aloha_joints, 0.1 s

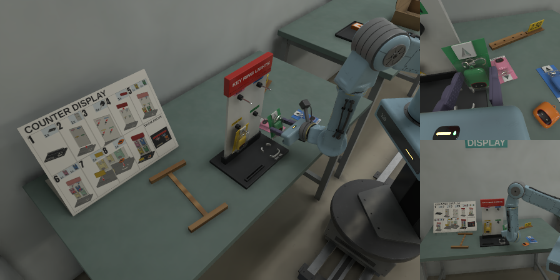R joints -18 62 -3 122 -135 87 -29, 542 -51 104, 54 -80 -27, -79 -59 14, 49. Torso joints 529. Base. Camera 863 776 850, -5 -71 -70, -100 7 0
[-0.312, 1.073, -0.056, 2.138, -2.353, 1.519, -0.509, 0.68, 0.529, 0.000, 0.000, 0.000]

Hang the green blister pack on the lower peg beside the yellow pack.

[-0.424, 1.160, -0.092, 2.041, -2.355, 1.665, -0.523, 0.63, 0.529, 0.000, 0.000, 0.000]
